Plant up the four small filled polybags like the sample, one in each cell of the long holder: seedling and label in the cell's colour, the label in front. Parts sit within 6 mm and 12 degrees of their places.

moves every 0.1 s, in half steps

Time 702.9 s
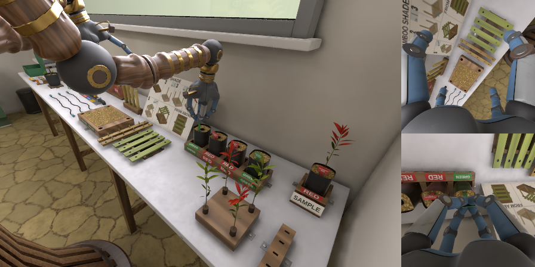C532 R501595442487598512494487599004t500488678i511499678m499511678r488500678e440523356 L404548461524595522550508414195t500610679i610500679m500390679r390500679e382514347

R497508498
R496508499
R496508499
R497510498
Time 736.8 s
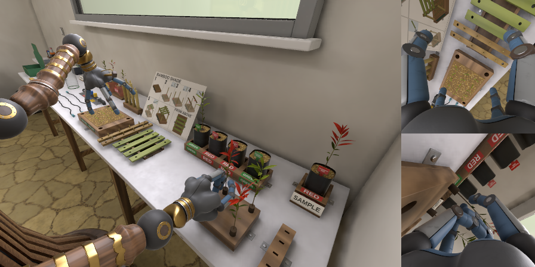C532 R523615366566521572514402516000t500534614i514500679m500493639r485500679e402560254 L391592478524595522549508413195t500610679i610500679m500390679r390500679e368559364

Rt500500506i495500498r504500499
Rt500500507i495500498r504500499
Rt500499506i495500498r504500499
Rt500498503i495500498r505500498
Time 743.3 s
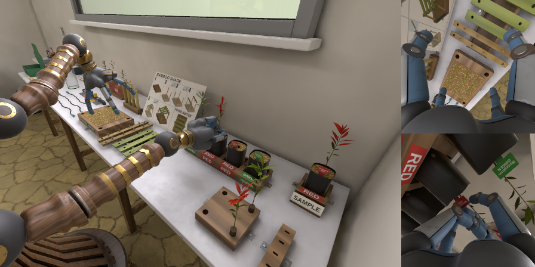C532 R522602428567521572513402517000t500534615i518500678m500493639r482500678e412579295 L391592478524595522549508413195t500610679i610500679m500390679r390500679e368559364

Rt500500507i502500501r498500501
hold
hold
R484492488t500499506m500492489e500496480
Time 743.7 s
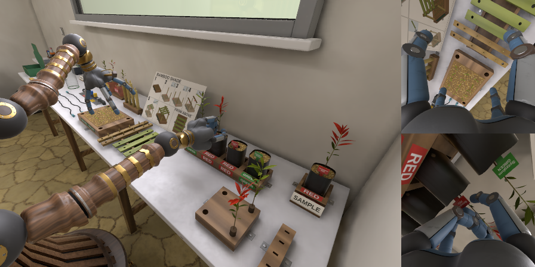C532 R522602428567521572513402517000t500535615i519500679m500494640r480500679e412579295 L391592478524595522549508413195t500610679i610500679m500390679r390500679e368559364

R471484473t500499505
R461478458
R455474450500500500500t500499506m500492489
R453474449498506506500
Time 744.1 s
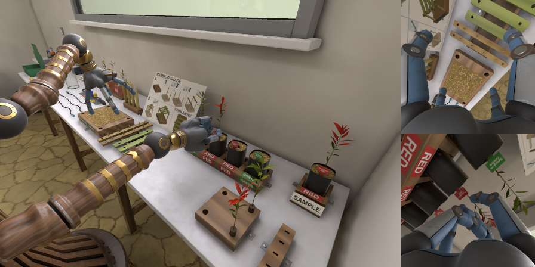C532 R514598420567522571514402517000t500535615i519500679m500493639r480500679e408577284 L391592478524595522549508413195t500610679i610500679m500390679r390500679e368559364

R457478447494514511500t500500507
R467486445492522514500
R475494443491528516500
R483502439491532516500e460500503
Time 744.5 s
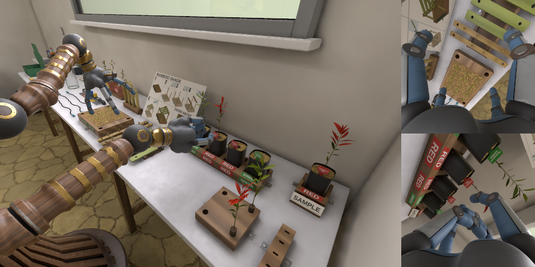C532 R507595408574532559526405519000t500535615i519500679m500493639r480500679e398575279 L391592478524595522549508413195t500610679i610500679m500390679r390500679e368559364

R490508437492534514500t500499505e465500506
R494512438492534511500e468502513
R499516439491536508500e471506518
R503520440494538505500t500499506
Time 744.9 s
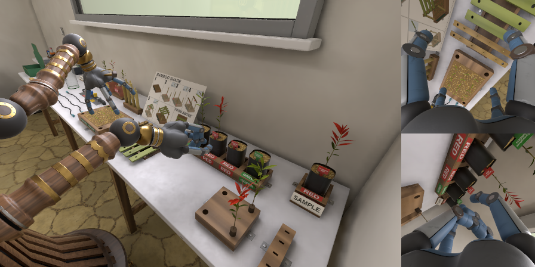C532 R506598393583542538539409516000t500535615i519500679m500493639r480500679e390575280 L391592478524595522549508413195t500610679i610500679m500390679r390500679e368559364

R508522440495538504500t500500507
R510524440494536501500
R514526442496538499500
R517528445496538495500
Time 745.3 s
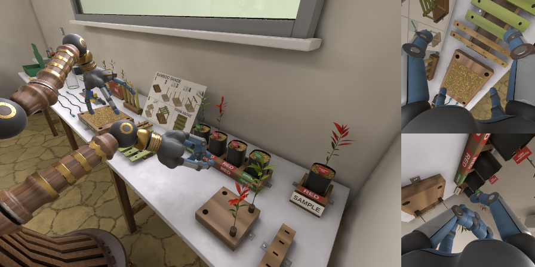C532 R509604379589544513543410508000t500535615i519500679m500493639r480500679e386577285 L391592478524595522549508413195t500610679i610500679m500390679r390500679e368559364

R520528447498536493500
R526528449497536490500t500499505
R529528452497536488500
R532526454497534485500
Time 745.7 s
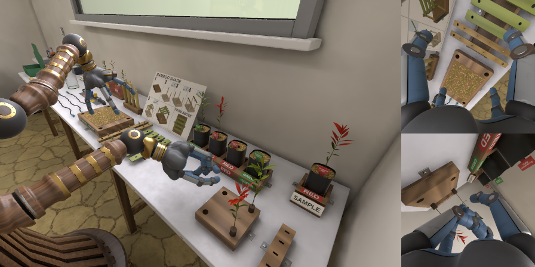C532 R515610367592537488537407498000t500535615i519500679m500493639r480500679e386579294 L391592478524595522549508413195t500610679i610500679m500390679r390500679e368559364

R537524458498532483500t500499506
R541520463498530483500t500500507
R541514469498526483500
R535508477500518487500
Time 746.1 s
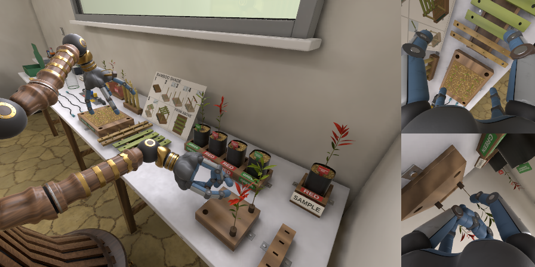C532 R524615358591525467524403493000t500535615i519500679m500493639r480500679e391582305 L391592478524595522549508413195t500610679i610500679m500390679r390500679e368559364

R527502485500510490500
R513498492
Rt500499506
Rt500499505
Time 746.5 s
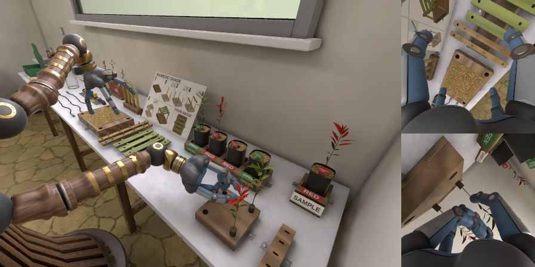C532 R528615356590521463519402492000t500535615i519500679m499493639r480500679e393583308 L391592478524595522549508413195t500610679i610500679m500390679r390500679e368559364

hold
R501498498t500499503m501496494
R516500492t500499504
R532500484t500499505
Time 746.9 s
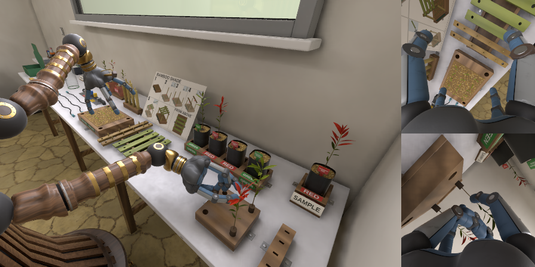C532 R530615355590521463519402492000t500534614i519500679m500493639r480500679e394583309 L391592478524595522549508413195t500610679i610500679m500390679r390500679e368559364

R540498480t500500506m500496494
R541496483t500500507
R534498485t500500506
R524498488t500498503m500496494
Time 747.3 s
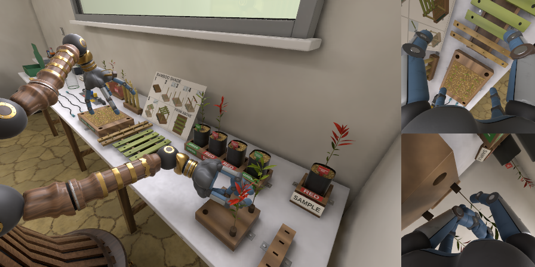C532 R539615351590521463519402492000t500535615i519500679m500494640r480500679e396583312 L391592478524595522549508413195t500610679i610500679m500390679r390500679e368559364

R516496492
R508496496
R502498497t500499504
hold
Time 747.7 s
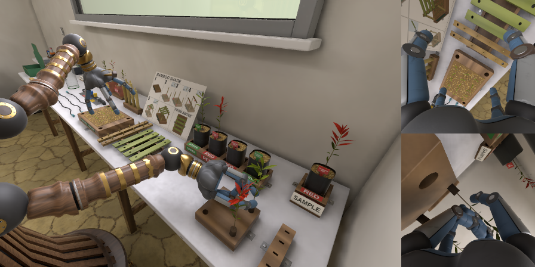C532 R542615350590521463519402492000t500534614i519500679m500493639r480500679e397583313 L391592478524595522549508413195t500610679i610500679m500390679r390500679e368559364

Rt500500505
Rt500500506
Rt500500507i497500500r503500500
hold
Ri497500500r503500500
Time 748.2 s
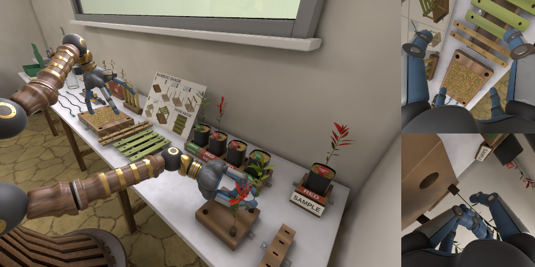C532 R542615350590521463519402492000t500535615i518500679m500494640r482500679e397583313 L391592478524595522549508413195t500610679i610500679m500390679r390500679e368559364

Rt500498503i497500500r503500500
Ri497500500r503500500
Ri497500500r503500500
Ri496500499r504500499
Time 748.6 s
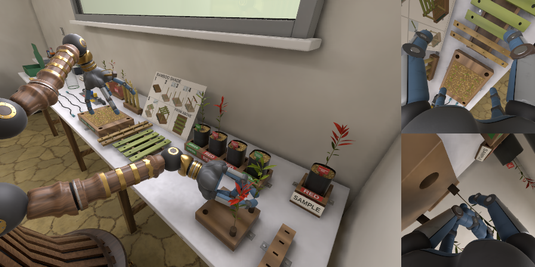C532 R542615350590521463519402492000t500534614i514500679m500493640r485500680e397583313 L391592478524595522549508413195t500610679i610500679m500390679r390500679e368559364

Rt500499504i495500498r505500498
Rt500500505i495500498r505500498
Rt500500506i495500498r505500498
Rt500500507i495500498r505500498
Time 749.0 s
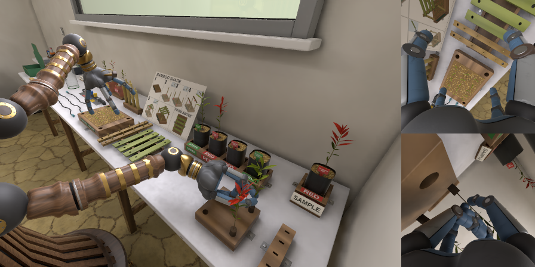C532 R542615350590521463519402492000t500535615i510500678m500493639r489500678e397583313 L391592478524595522549508413195t500610679i610500679m500390679r390500679e368559364

Rr505501497
Ri495500498r506501497
R497496500t500498503i494501497
R497488500r506501497
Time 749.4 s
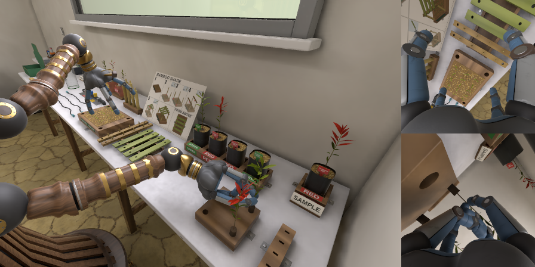C532 R542615350590521463519402492000t500535615i509500678m500494640r490500678e397583313 L391592478524595522549508413195t500610679i610500679m500390679r390500679e368559364

R497476500i493501496r507500496
R497466500i493500496
R496462502
R490462510500498500500
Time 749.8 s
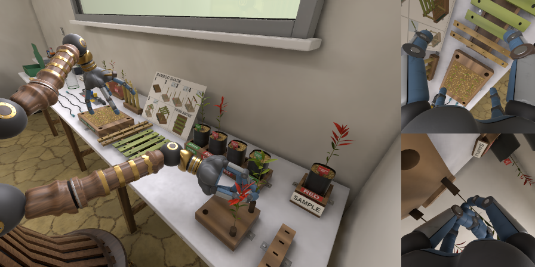C532 R542609350590521463519402492000t500534614i509501678m499493639r490500678e396583312 L391592478524595522549508413195t500610679i610500679m500390679r390500679e368559364

R481466521500492500500
R474464538500484500500
R467462550502480501500e489496469
R463454562502474501500
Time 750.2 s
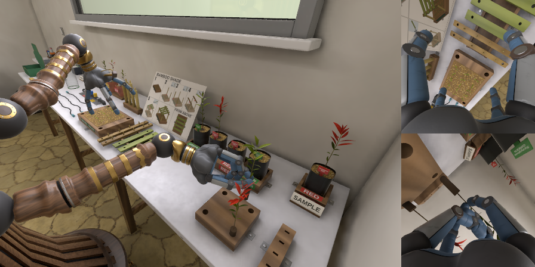C532 R537602358594522472521403494000t500534615i509501678m499493640r490500678e394582307 L391592478524595522549508413195t500610679i610500679m500390679r390500679e368559364

R463448572502470501500
R470442575502468501500
R482438577500468500500
R500434576501468498500
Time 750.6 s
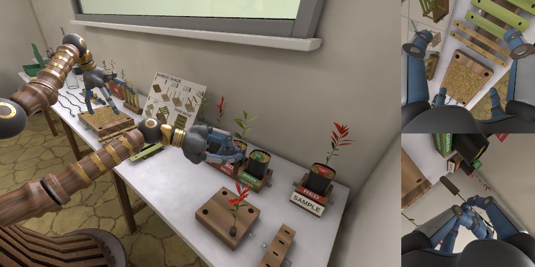C532 R531590375597524495524403498000t500534614i509500678m499493639r490500678e392582303 L391592478524595522549508413195t500610679i610500679m500390679r390500679e368559364

R520434570501468498500
R542438560500468497500
R561446549500468497500
R573460536500468497500
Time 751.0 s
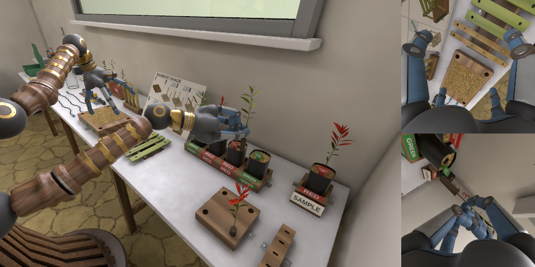C532 R540577390596523517523403504000t500534614i509500678m499492639r490500678e397583309 L391592478524595522549508413195t500610679i610500679m500390679r390500679e368559364

R580474523500470497500
R576492513501474498500
R561508506501478498500
R537518501501486498500
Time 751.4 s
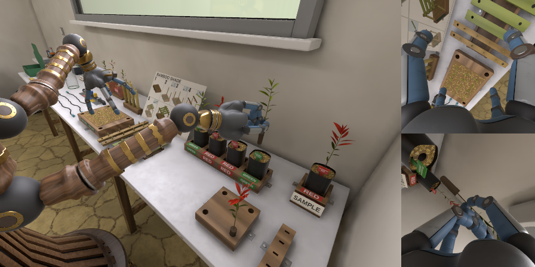C532 R556575395591522536520402508000t500534615i509500678m499493640r490500678e404583319 L391592478524595522549508413195t500610679i610500679m500390679r390500679e368559364

R515520497501494498500
R501514496
R497506498
hold
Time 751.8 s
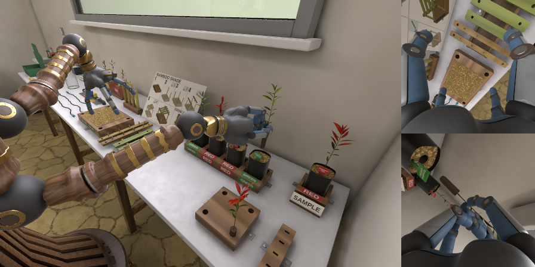C532 R558578395590521538519402508000t500534614i509500678m499493639r490500678e404583319 L391592478524594522549508413195t500610679i610500679m500390679r390500679e368559364

hold
hold
hold
R496508499500498500500
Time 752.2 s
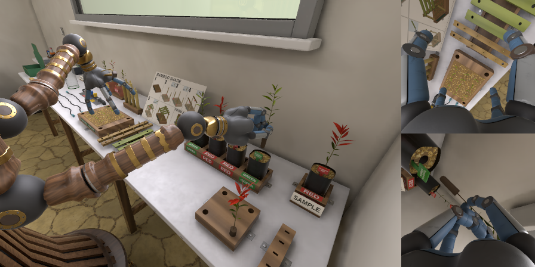C532 R558578395590521538519402508000t500534615i509500678m499493640r490500678e404583319 L391592478524595522549508413195t500610679i610500679m500390679r390500679e368559364

R494520501
R496530502498500499500
R496534502
R497532500
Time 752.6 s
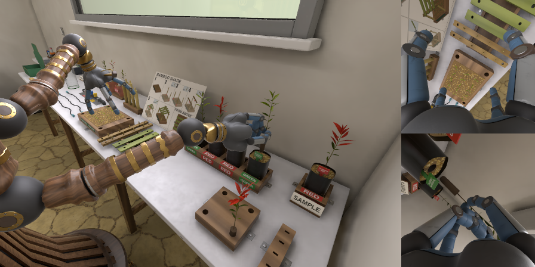C532 R558584395590521539519402509000t500534614i509500678m499493640r490500678e404583318 L391592478524595522549508413195t500610679i610500679m500390679r390500679e368559364

R496526499
R496518499
R498514499
R498512499
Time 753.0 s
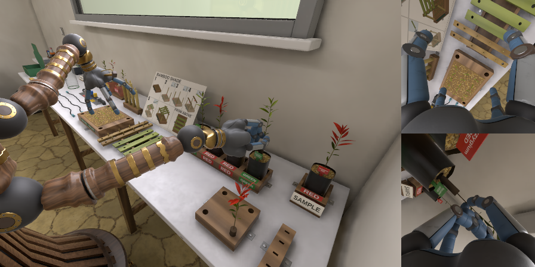C532 R558590395590521539519402509000t500534614i509500678m499492639r490500678e403583318 L391592478524595522549508413195t500610679i610500679m500390679r390500679e368559364

R497514500
R496520499
R496528499
R497530500
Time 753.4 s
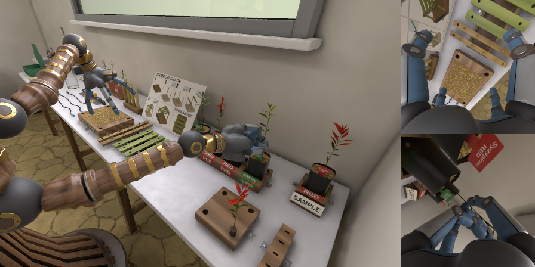C532 R558595395590521539519402509000t500534615i509500678m499493640r490500678e403583317 L391592478524595522549508413195t500610679i610500679m500390679r390500679e368559364

R497528500
R497524500
R496520499
R496512499
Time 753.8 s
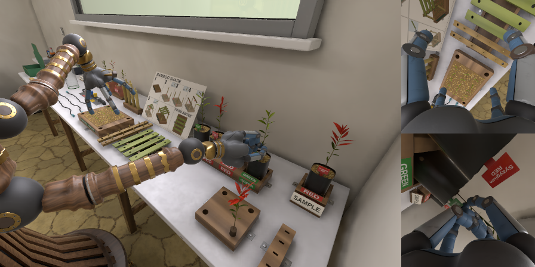C532 R558601395590521539519402509000t500534614i509500678m499493639r490500678e403583318 L391592478524595522549508413195t500610679i610500679m500390679r390500679e368559364

R497506500
hold
hold
hold
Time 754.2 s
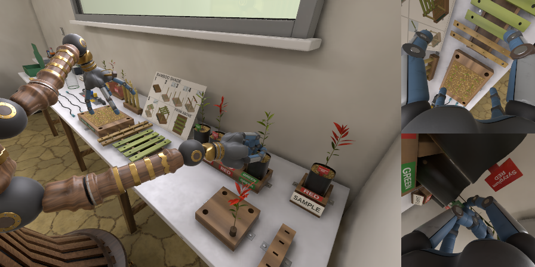C532 R558602395590521539519402509000t500534615i509500678m499493640r490500678e403583318 L391592478524595522549508413195t500610679i610500679m500390679r390500679e368559364

Rt500499503i503500501r497500501
hold
Ri503500500r497500500
Rt500500504i503500500r497500500
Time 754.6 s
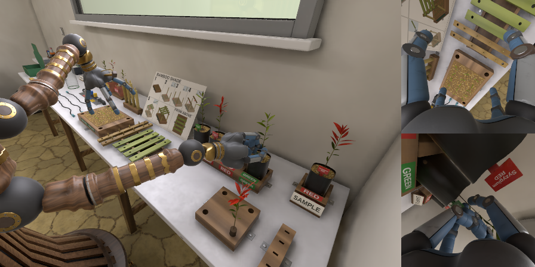C532 R558602395590521539519402509000t500534614i511500678m499493639r488500678e403583318 L391592478524595522549508413195t500610679i610500679m500390679r390500679e368559364

Rt500500505i503500500r497500500
Rt500500506i503500500r497500500
Rt500500506i503500500r497500500
Rt500500507i503500500r497500500
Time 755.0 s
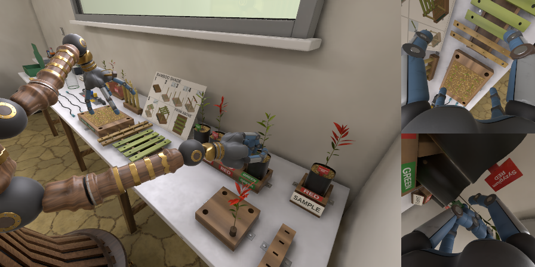C532 R558602395590521539519402509000t500535615i514500678m499493639r485500678e403583318 L391592478524595522549508413195t500610679i610500679m500390679r390500679e368559364

Ri504500500r496500500
Rt500498503i504500501r496500501
hold
hold
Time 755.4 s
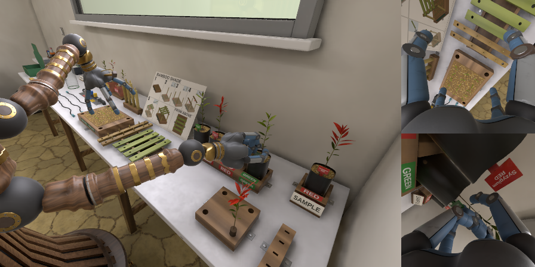C532 R558602395590521539519402509000t500534615i519500678m499493639r481500679e403583318 L391592478524595522549508413195t500610679i610500679m500390679r390500679e368559364

hold
Rt500500507m501492489
hold
Rt500500507e505500494
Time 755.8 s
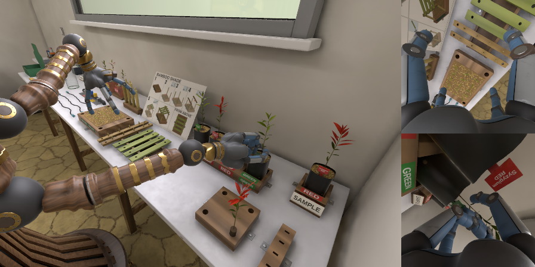C532 R558602395590521539519402509000t500534615i519500679m500492639r480500679e403583318 L391592478524595522549508413195t500610679i610500679m500390679r390500679e368559364

Rm500492489
hold
R497498498t500500505e505500494
Re507500490
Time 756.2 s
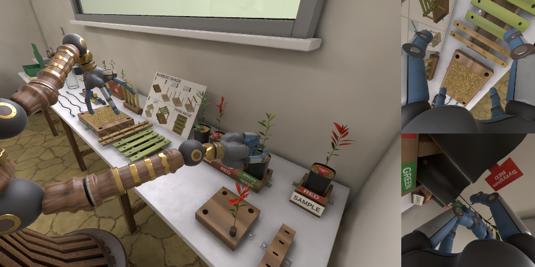C532 R558602395590521538519402509000t500534615i519500679m500493640r480500679e404583316 L391592478524595522549508413195t500610679i610500679m500390679r390500679e368559364

hold
R496496499t500500506
R480490493e498498476
R465484486t500500507
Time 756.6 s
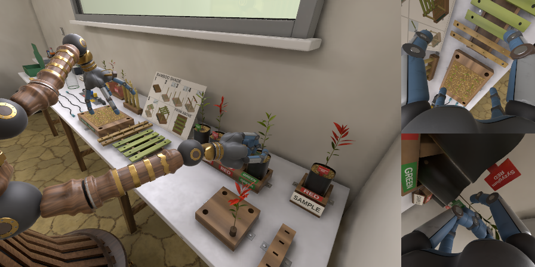C532 R556601394590521538519402509000t500535615i519500679m500492639r480500679e404583313 L391592478524595522549508413195t500610679i610500679m500390679r390500679e368559364

R449476478
R438472473
R429470471497502498500
R425470470491506496500t500499505
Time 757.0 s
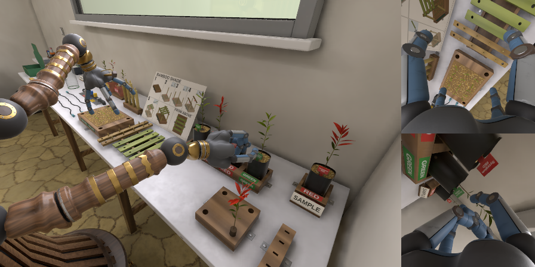C532 R544596389590521538519402510000t500535615i519500679m500493640r480500679e397581299 L391592478524595522549508413195t500610679i610500679m500390679r390500679e368559364

R418472463485510493500
R413478456482514491500e446482446
R412486448482514491500t500500506
R414492442482514491500t500500507
